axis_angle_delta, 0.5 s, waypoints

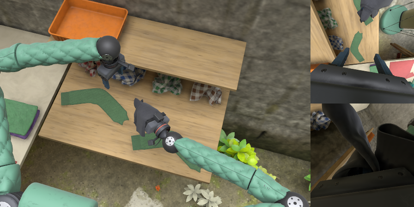R 637 -74 338, 58 82 -3, -72 53 45, 5. L 671 53 458, 0 0 -100, -93 36 0, 75. Base. Camera -19 -317 1705, 45 12 -89, 28 -96 1

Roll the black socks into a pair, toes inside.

right position: 0.5 -0.6 -1.4; rotation: 0.57 0.80 -0.18 22.0; gripper: 0.0
left position: 0.0 0.0 0.0; rotation: 0.31 0.46 0.83 0.1
